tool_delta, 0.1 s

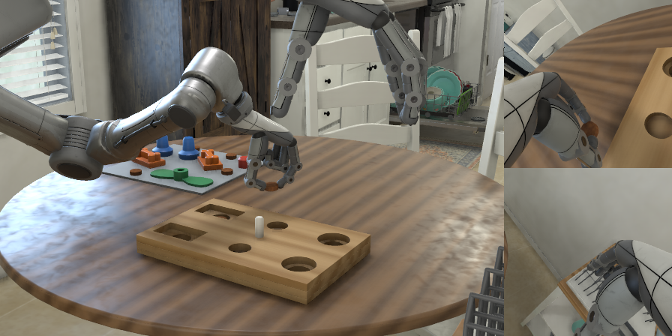R 88 141 658, -1 100 0, 99 1 -15, 104, tips 9 -10 133, 25 112 135, 7 113 135, -11 113 131. L 35 397 1162, 0 100 0, -92 0 -39, 11, tips 16 -29 122, 18 -66 124, 7 -48 68, -11 -46 60. Base. Camera 470, 0 30 95, 100 1 0

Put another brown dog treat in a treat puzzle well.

R500500500t500500500 L548515504500500500489t500493498i501506498m500500500r500500501 B500500500
